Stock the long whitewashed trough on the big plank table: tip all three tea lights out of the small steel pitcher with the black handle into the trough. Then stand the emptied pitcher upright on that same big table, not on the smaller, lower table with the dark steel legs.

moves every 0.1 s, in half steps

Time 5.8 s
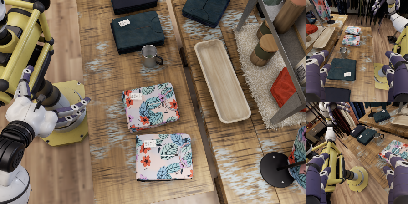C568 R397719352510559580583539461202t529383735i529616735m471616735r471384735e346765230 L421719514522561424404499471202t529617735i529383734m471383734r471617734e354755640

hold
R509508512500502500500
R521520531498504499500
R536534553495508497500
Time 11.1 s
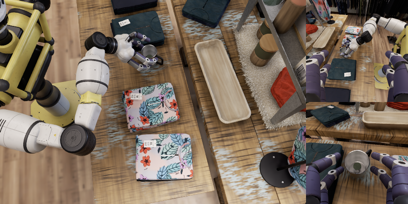C568 R482811451571566524532500405108t529431735i529564735m471564735r471436735e411761314 L421719514522561424404499471202t529617735i529383734m471383734r471617734e354755640

R502514501t500501500i500494500m500494500r500506500
R500512500t500508499i500482498m500482498r500518498
R500508500t500509500i500490500m500490500r500510500
R501504498t500512500i500495500m500495500r500505500
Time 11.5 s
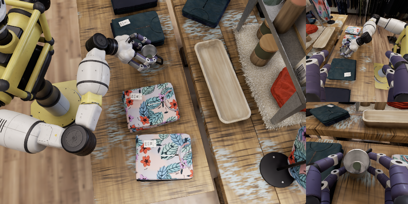C568 R482813452572566524532500405088t529438734i529552734m471552734r471448734e411763314 L421719514522561424404499471202t529617735i529383734m471383734r471617734e354755640

Rt500502500i500497500m500497500r500503500
Rt500504499i500487498m500487498r500513498
Rt500511498i500476495m500476495r500525495
Rt500519496i500469492m500469492r500533492
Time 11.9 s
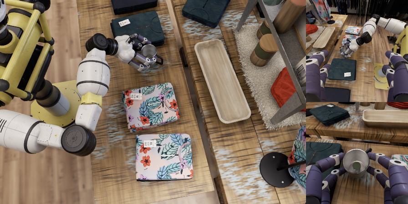C568 R482813451571566524532500405077t529445734i529548734m471548734r471448734e411763314 L421719514522561424404499471202t529617735i529383734m471383734r471617734e354755640

Rr500534491
hold
Rm500471492
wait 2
R500482500
R500460500
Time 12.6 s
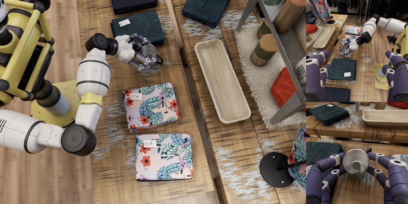C568 R482812451571566524532500405076t530446733i529548733m471548734r471448734e411762314 L422719514522561424404499471202t529617735i529383734m471383734r471617734e354755640

R500436500
R500420500
R500406500
R503392499500502500500
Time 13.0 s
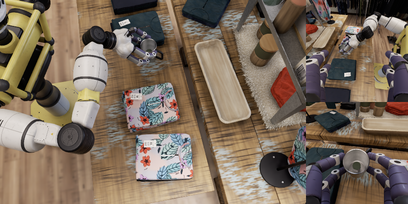C568 R482799451571566524532500405076t530446733i529547733m471548734r471448734e410754314 L421719514522561424404499471202t529617735i529383734m471383734r471617734e354755640

R511390493500506500500
R524400486500508500500
R551428467499508497500
R574456448499508497500
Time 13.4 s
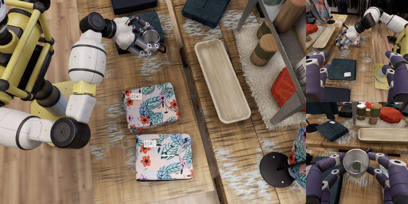C568 R488775448572566520527500404076t530446733i529547733m471548734r471448734e408742316 L421719514522561424404499471202t529617735i529383734m471383734r471617734e354755640

R587482437501508498500
R594490434502510497500
R591496435502510497500
R590498437499508497500
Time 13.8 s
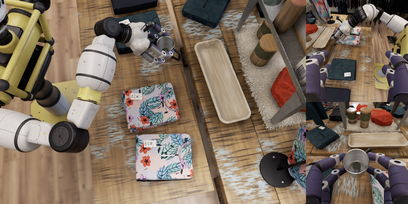C568 R507772434573567516521500402076t530446733i529547733m471548734r471448734e408743312 L421719514522561424404499471202t529617735i529383734m471383734r471617734e354755640

R591500435493504496500
R592500433486498492500
R591500435478490490500
R591502435471484490500
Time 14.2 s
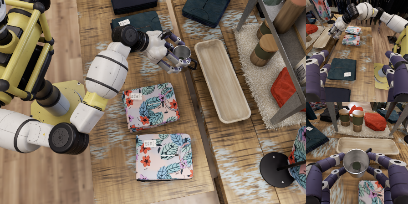C568 R526772420574566511523490403076t530446733i529547733m471548734r471448734e407743311 L421719514522561424404499471202t529617735i529383734m471383734r471617734e354755640

R587502437469482489500
R588502436468482488500
R588502436469482486500
R587504437469482486500
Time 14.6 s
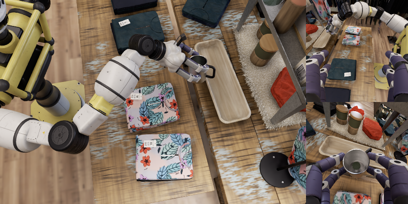C568 R546772407576564506536466413076t530446733i529547733m471548734r471448734e407742312 L421719514522561424404499471202t529617735i529383734m471383734r471617734e354755640

R587504437467484485500
R586506439467484485500
R585506441467484485500
R584508440467484485500
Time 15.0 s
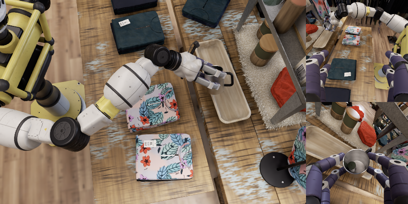C568 R565773393580559502543444429076t530446733i529547733m471548734r471448734e409743316 L421719514522561424404499471202t529617735i529383734m471383734r471617734e354755640

R580508442469484486500
R579510444469482486500
R579514444469482486500
R575516447470484487500
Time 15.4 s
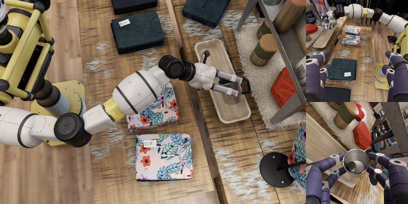C568 R582775381584554500547427450076t530446733i529547733m471548734r471448734e410746321 L421719514522561424404499471202t529617735i529383734m471383734r471617734e354755640

R568516451479490488500
R553512461489496491500
R532508477494498494500
hold
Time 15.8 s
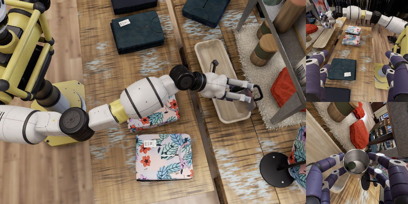C568 R593778372586551500547421461076t530446733i529547733m471548734r471448734e412751328 L422719514522561424404499471202t529617735i529383734m471383734r471617734e354755640

hold
R499500502
R500502500499502497500
hold
